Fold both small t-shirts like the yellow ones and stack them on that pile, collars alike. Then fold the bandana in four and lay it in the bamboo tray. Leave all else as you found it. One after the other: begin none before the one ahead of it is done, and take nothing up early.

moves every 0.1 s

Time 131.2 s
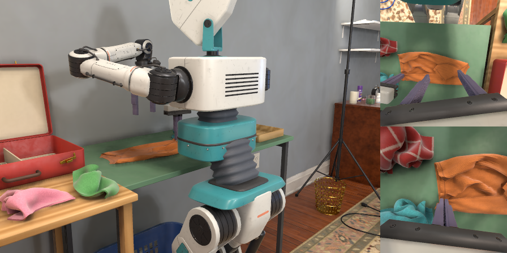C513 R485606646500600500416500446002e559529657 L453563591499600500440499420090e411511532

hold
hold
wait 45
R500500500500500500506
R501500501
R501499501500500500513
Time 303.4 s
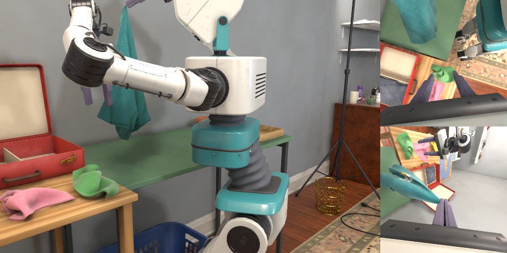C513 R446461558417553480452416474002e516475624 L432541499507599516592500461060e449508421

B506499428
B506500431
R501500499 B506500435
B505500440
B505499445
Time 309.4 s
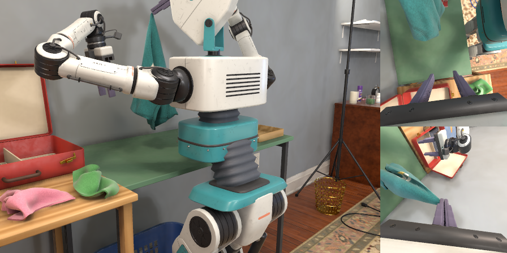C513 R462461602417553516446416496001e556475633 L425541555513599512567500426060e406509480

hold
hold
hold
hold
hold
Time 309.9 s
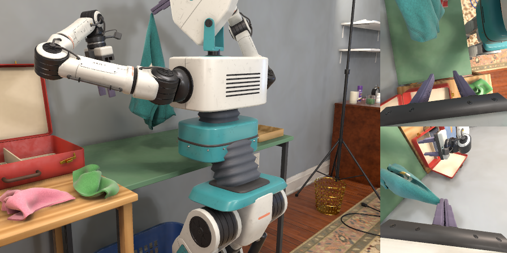C513 R462461602417553516446416496001e556475633 L425541555513599512567500426060e406509480

hold
hold
hold
hold
hold
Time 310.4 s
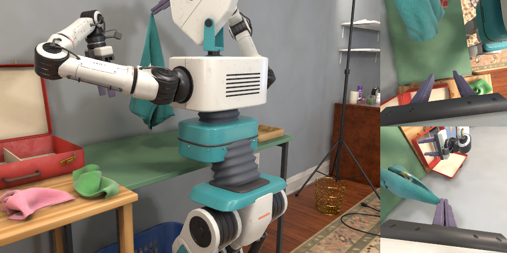C513 R462461602417553516446416496001e556475633 L425541555513599512567500426060e406509480

hold
hold
hold
hold
hold
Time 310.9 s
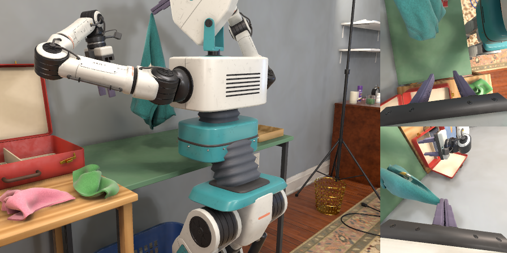C513 R462461602417553516446416496001e556475633 L425541555513599512567500426060e406509480

hold
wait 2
R495501520 L497498497
R491502540501500499500 L493495494
R489504547501501499500 L492494493
R489505543501501499500 L493495493
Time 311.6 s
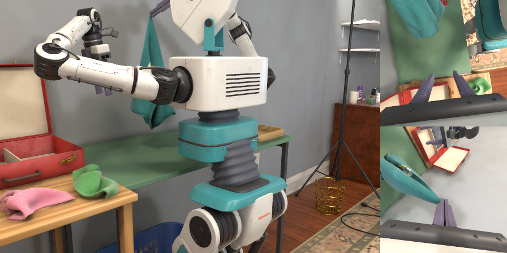C513 R458463618417554517445417496001e557479637 L422539552513598512567500426060e406509479

R491506540501501499500 L493495493501500499500
R491506539501501499500 L493495493
R491507537 L493495494
R492508533502501499500 L494495495
R493510531 L495496495
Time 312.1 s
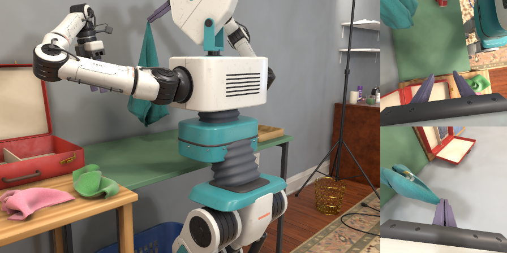C513 R454467638419555519443418494001e556485640 L418536549514598513567500426060e407510476

R493510529 L495496494500499500500
R493511527501501499500 L495496495
R494511524 L495497496
R494511521502501499500 L495497496500500499500
R495512519 L496497496
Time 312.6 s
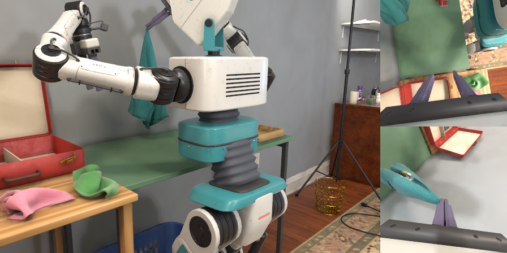C513 R450473652420556521442419493001e555490643 L416535546515598513568500427060e407510475

R496514516501501499500 L497498497
R497514514 L498498497501500500500
R497514511501501499500 L498498498
R498514509502501499500 L498499498
R499514506
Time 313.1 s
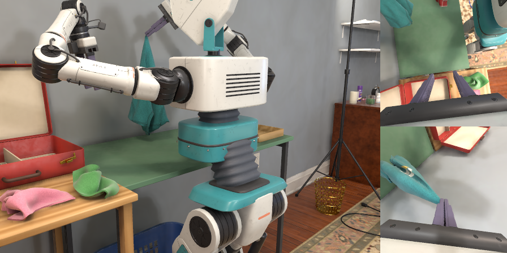C513 R449481658421557523440420492001e556494645 L414534545515598514568500427060e407510474

R499515503501500499500
R500516500 L500499500
R500518498500500498500
R500520496499500498500 L500500500
R500522493499500498500
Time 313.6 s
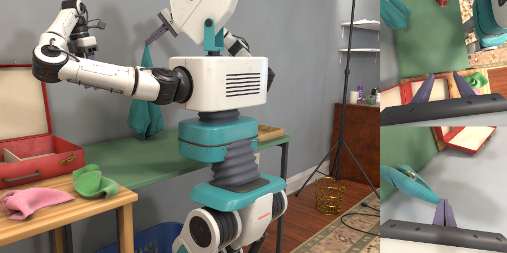C513 R449491657423559523438422492001e558498648 L414534545515598514568500427060e407510474

R501524492499500498500
R502524492
R502525491500500498500
R501524490499500498500
R501523489497499497500
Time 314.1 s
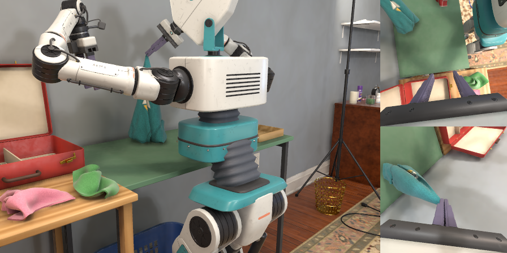C513 R449504652425562522436424493001e561504650 L414534545515598514568500427060e407510474

R502522489496499496500
R503522488496499496500
R503522486496499496500
R503522484495499496500
R503520484495499497500
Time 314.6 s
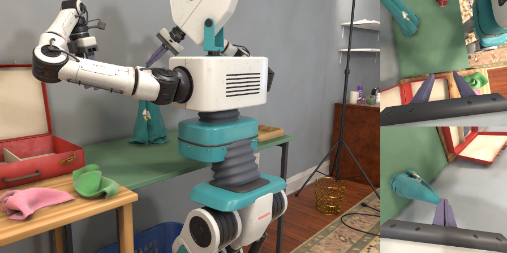C513 R450515645428568516431428498001e561508651 L414534545515598514568500427060e407510474

R503512490
R502504497499500499500
hold
R499500500
hold
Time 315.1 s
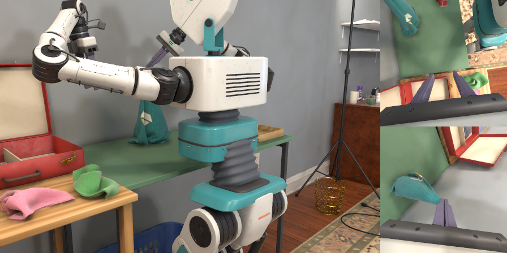C513 R451518643430569514430429499001e561509652 L414534545515598514568500427060e407510474

hold
hold
hold
R502509492499500499500
R504518484497499497500
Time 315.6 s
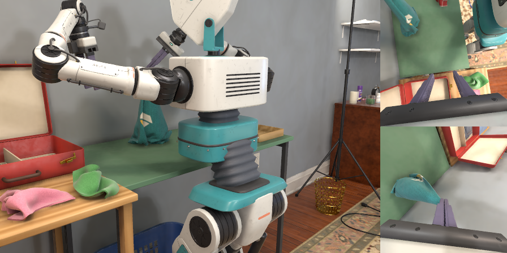C513 R452521640430570513429430500001e561509652 L414534545515598514568500427060e407510474

R505522480495499496500
R505522479495499497500e502503501
R506522479496499497500
R506521478496499496500
R505522478495499496500
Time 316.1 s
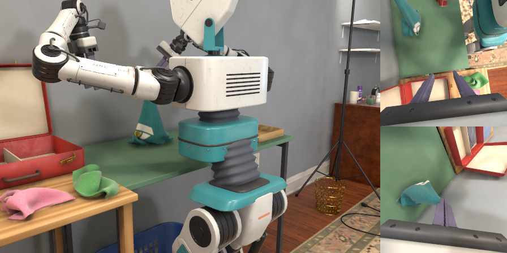C513 R455533629435576506424435504001e561512652 L414534545515598514568500427060e407510474

R505521478495499496500
R506521478495499497500
R506521477495499497500
R506521478496499496500
R505522479496499496500
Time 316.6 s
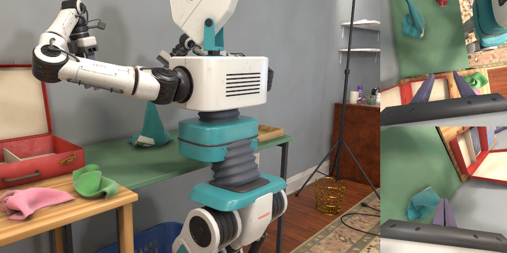C513 R458544617440580499420440508001e560515653 L414534545515598514568500427060e407510474

R505522480495499496500
R505521480495499496500
R505520480496500496500 L500500500500500499500
R504520480497500495500
R504521481497500495500 L499501500
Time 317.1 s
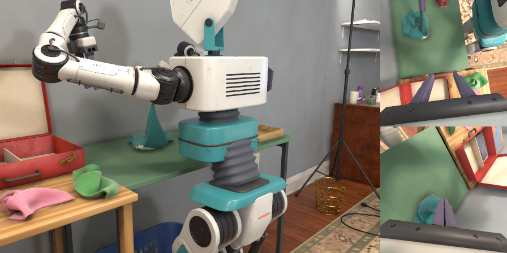C513 R460556606447584492416448512001e556519653 L414534545516598514568500427060e407510474

R505522481497500495500 L499501501501500500500
R505521480497500495500 L499502502
R505521480497501495500 L499502501
R504521480497501495500 L498502501
R504520481497500495500 L498502502
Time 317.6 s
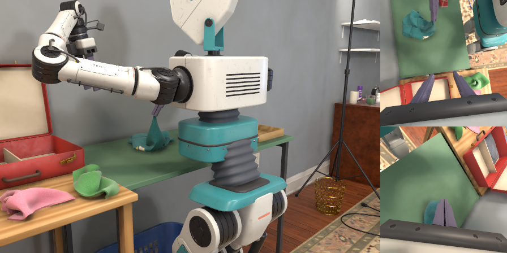C513 R463568595455588488411457516001e550523652 L413535546516598515568500427060e407511474

R505520481497500495500 L498503502500500499500
R505521480496500495500 L498503502
R504521480496500495500e487505495 L498503502501500500500
R504520480497500495500 L498503503
R505520480497501495500 L497504503
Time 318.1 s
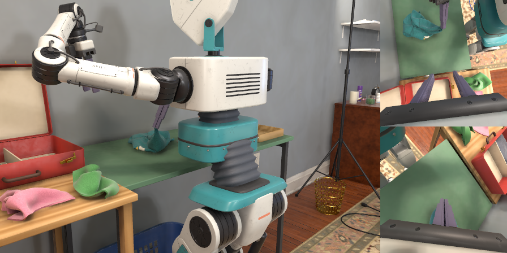C513 R465579584463591483408466518001e543526649 L412536547516597515568500427060e407511474

R505520480497501495500 L497504503
R504520481497500495500 L498504503500500499500
R504520480497500495500 L498504503
R504521480497500495500 L497504503
R505520480497500495500 L497504503501500500500
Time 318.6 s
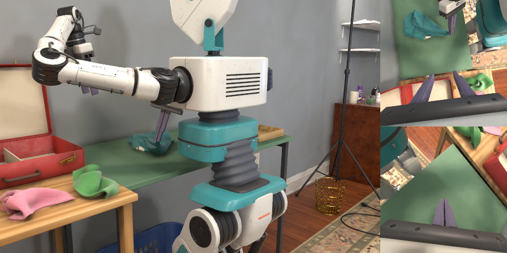C513 R467591573472593478405477521001e535532646 L411539549517597516568500426060e407512474

R505520480497501495500 L497504503
R504520480496501495500 L497505503
R504520480496500495500 L496505504
R504518481497500496500 L497504504
R503511488 L498502502
